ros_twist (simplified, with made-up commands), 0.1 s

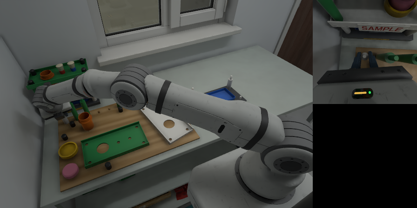R 654 576 60, 50 5 -86, 13 -99 1, 21. Base. Camera -70 375 674, 68 -25 -69, -38 -92 -5

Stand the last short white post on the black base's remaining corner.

twist: {linear: {x: 0.000, y: 0.000, z: 0.000}, angular: {x: 0.00, y: 0.00, z: 0.00}}
gripper: {position: 0.011}
cmd_vel: {linear: {x: 0.000, y: 0.000}, angular: {z: 0.00}}
